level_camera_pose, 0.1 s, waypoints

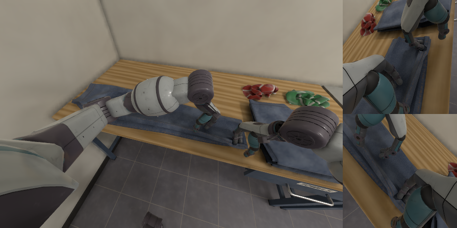R 317 486 218, 2 97 -24, -9 24 97, 50, tips 21 23 153, 30 93 155, 6 93 154. L 148 471 311, -23 96 -13, -83 -27 -49, 50, tips 22 -22 153, 30 -93 155, 6 -93 154. Base. Head 25 50. Camera 1318, 0 77 64, 100 0 0
R579622305502597476491524597050t500500500i500500500m500500500 L537618328477596487417473451050t500500500i500500500m500500500 B500500500 E500500

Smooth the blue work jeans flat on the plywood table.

R579622304502597474491526596053i500505501m500501501 L539618328477596487417473451051t500501500i500501500
